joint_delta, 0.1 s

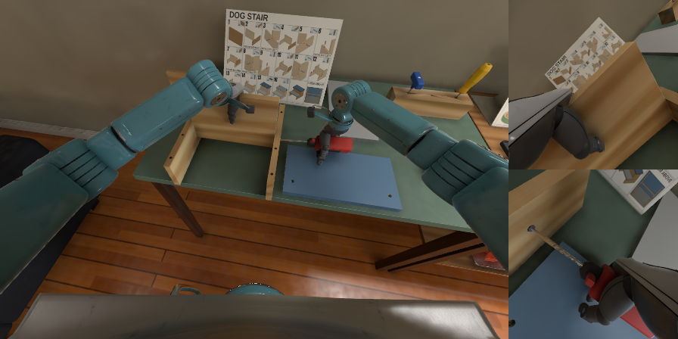R joints 66 24 -65 57 61 -84 43, 538 -206 826, -58 15 -80, 77 -20 -60, 0, tips 17 26 123, 20 38 107, 5 31 86. L joints 64 17 -60 83 25 -70 45, 624 61 939, 12 -2 -99, -98 18 -12, 11, tips 7 -21 123, 21 -47 124, 4 -47 124. Torso joints 322. Base. Camera 134 1 1366, 56 1 -83, 2 -100 0

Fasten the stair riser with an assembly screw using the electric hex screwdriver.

R518461486459500482486500t507522496i500494496m501495487 L493492491507489508509489t514452480i496530481m502513491 B500500500
